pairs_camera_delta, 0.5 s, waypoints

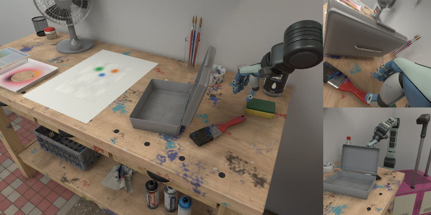R 242 -39 703, -5 81 59, -47 -54 70, 36, tips 13 18 104, 18 66 105, 3 69 105, -10 70 102, -23 72 92. Camera 547, -1 -79 -62

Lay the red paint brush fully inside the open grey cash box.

position x=+0 y=+49 z=+75 rotation rx=-1.3 ry=-6.5 rz=-2.3 grip=+11 thumb thumb_x=+0 thumb_y=-9 thumb_z=+1 index index_x=+0 index_y=+3 index_z=+0 middle middle_x=+0 middle_y=+0 middle_z=+0 ring ring_x=+0 ring_y=+0 ring_z=+0 little little_x=+0 little_y=+0 little_z=+0
